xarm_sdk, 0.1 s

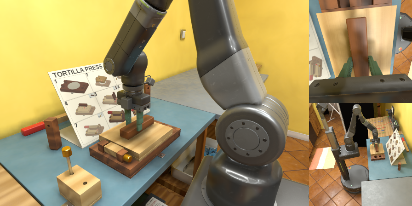R 423 -114 97, 0 1 -100, -99 13 0, 39. Base. Camera 75 403 429, 43 -82 -37, -88 -47 2
arm.set_servo_cartesian([423.4, -113.6, 96.7, 179.9, 0.4, -97.4])
arm.set_gripper_position(303)
base.move(0.0, 0.0, 0.0)

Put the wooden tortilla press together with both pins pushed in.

arm.set_servo_cartesian([423.5, -114.3, 92.1, 179.9, 0.4, -97.4])
arm.set_gripper_position(0)
